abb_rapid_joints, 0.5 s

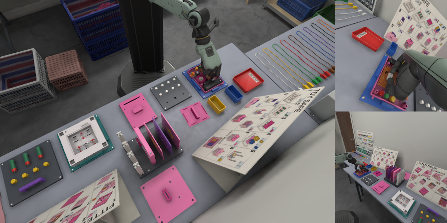R joints -45 -4 91 -13 -54 26, 419 313 33, -5 1 -100, 91 41 -4, 8, tips 22 37 129, 24 72 131, 8 55 75, -14 52 68. Torso joints 819. Base. Camera 988 53 770, -45 5 -89, 9 100 1
MoveAbsJ [-44.6,-4.2,90.8,-12.6,-54.0,25.6], vmax, fine, tool0;
g_MoveTo 7.5;
Set_thumb [22.0,36.9,128.8];
Set_index [24.0,72.5,130.6];
Set_middle [8.2,54.6,75.4];
Set_ring [-13.5,51.6,68.0];
Set_torso [819.0];
Set_base [0.0,0.0,0.0];

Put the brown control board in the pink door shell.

MoveAbsJ [-44.5,-3.9,89.3,-12.8,-52.8,25.9], vmax, fine, tool0;
g_MoveTo 0.0;
Set_thumb [22.3,43.0,126.2];
Set_index [25.0,66.4,127.9];
Set_middle [8.2,54.0,75.9];
Set_ring [-13.5,51.0,68.2];
